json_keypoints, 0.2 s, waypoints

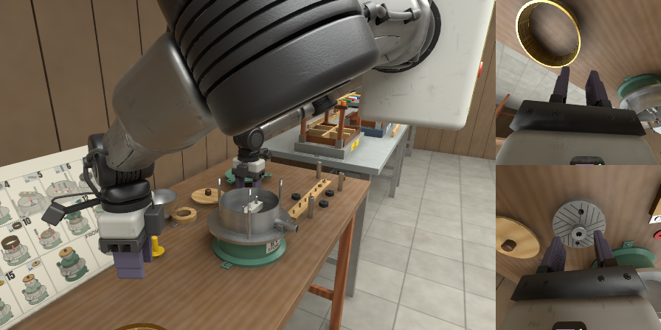R 455 -41 71, 0 0 -100, -100 -5 0, 48. L 306 521 189, -1 0 -100, 53 -85 0, 30. Base. Camera -71 789 505, 50 -79 -34, -84 -54 1
{"right": {"points": [454.8, -40.9, 190.6, 489.0, -39.8, 70.6, 420.6, -43.1, 70.6]}, "left": {"points": [306.3, 521.3, 309.3, 318.8, 500.1, 189.2, 292.5, 542.4, 189.4]}, "base": [0.0, 0.0, 0.000]}

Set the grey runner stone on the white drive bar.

{"right": {"points": [454.4, -41.0, 173.5, 488.5, -40.2, 53.5, 420.2, -43.0, 53.5]}, "left": {"points": [306.1, 521.7, 309.6, 318.6, 500.3, 189.5, 292.1, 542.6, 189.6]}}
